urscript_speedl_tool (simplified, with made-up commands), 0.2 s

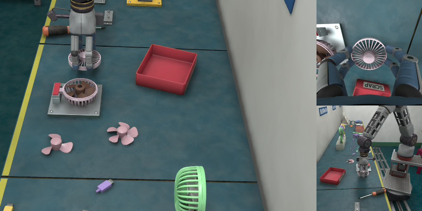R -156 789 1116, 0 100 -1, -2 1 100, 74, tips 19 -46 147, 18 45 147, -18 45 147, -18 -46 147. Base. Camera 839, 4 65 76, 100 -6 0

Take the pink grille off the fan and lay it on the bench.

speedl(in_tool([-0.001, 0.019, 0.097, 0.00, 0.00, 0.00]), a=5)
rq_move(134)
set_thumb([0.000, 0.000, 0.000])
set_index([0.000, 0.000, 0.000])
set_middle([0.000, 0.000, 0.000])
set_ring([0.000, 0.000, 0.000])
set_base([0.000, 0.000, 0.00])
